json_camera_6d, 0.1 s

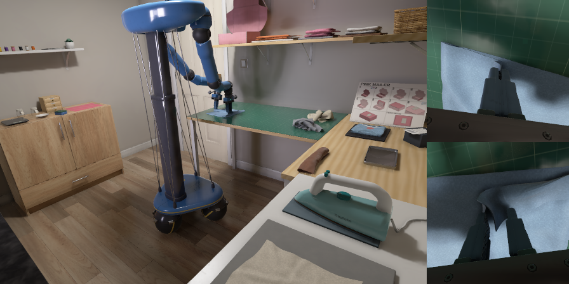R 138 -276 2226, 6 93 35, -65 31 -70, 26. L 22 -317 2331, -11 97 19, 71 -6 71, 2. Base. Camera 1380, -6 -93 -36
{"right": {"position": [0.138, -0.276, 2.226], "rotation": [0.760, 0.187, -0.623, -0.647, 0.307, -0.698], "gripper": 0.026}, "left": {"position": [0.022, -0.317, 2.331], "rotation": [-0.699, -0.216, 0.681, 0.705, -0.056, 0.707], "gripper": 0.002}, "base": [0.000, 0.000, 0.000]}

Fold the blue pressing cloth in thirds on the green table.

{"right": {"position": [0.138, -0.276, 2.226], "rotation": [0.760, 0.187, -0.622, -0.647, 0.308, -0.698], "gripper": 0.001}, "left": {"position": [0.021, -0.317, 2.331], "rotation": [-0.699, -0.216, 0.681, 0.706, -0.055, 0.707], "gripper": 0.002}, "base": [0.000, 0.000, 0.000]}
